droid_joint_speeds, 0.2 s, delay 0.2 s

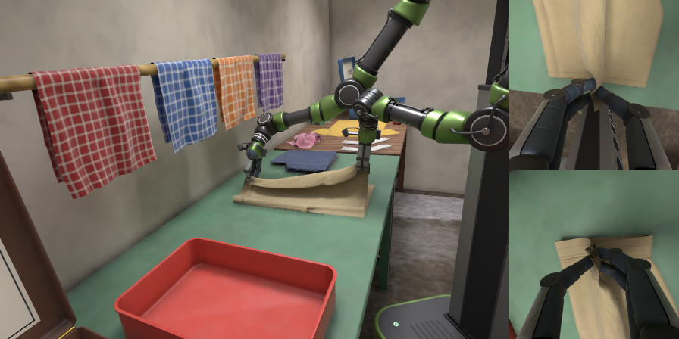R joints 32 27 51 58 -72 74, 639 -424 68, 30 10 -95, -56 -79 -26, 1, tips 0 -7 145, 12 11 146, -12 11 146. L joints -64 8 94 29 -80 117, 256 -228 129, 12 0 -99, -58 -81 -7, 0, tips 0 8 144, 12 -5 146, -12 -4 146. Torso joints 728. Base. Camera 755 752 521, -11 -94 -33, -98 15 -10

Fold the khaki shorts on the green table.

[-0.10, -0.01, 0.12, -0.11, 0.00, 0.20, 1.00, 0.000, 0.000, 0.000, 0.000, 0.000, 0.000, 0.000, 0.000, 0.000, 0.27, -0.07, 0.23, 0.17, -0.25, -0.11, 1.00, 0.000, 0.000, 0.000, 0.000, 0.000, 0.000, 0.000, 0.000, 0.000, 0.000, 0.000, 0.000, 0.00]
